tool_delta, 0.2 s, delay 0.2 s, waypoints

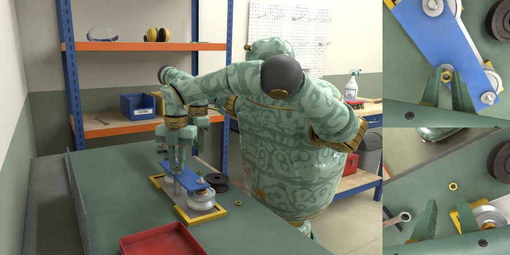R 26 331 958, 1 100 0, 27 0 -96, 29. L -43 324 775, 0 100 0, 95 0 -31, 16. Base. Camera 446, 0 26 97, 100 0 0

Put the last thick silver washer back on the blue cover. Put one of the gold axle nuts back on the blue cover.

R500500500500500499500 L501500503500500538484 B500500500
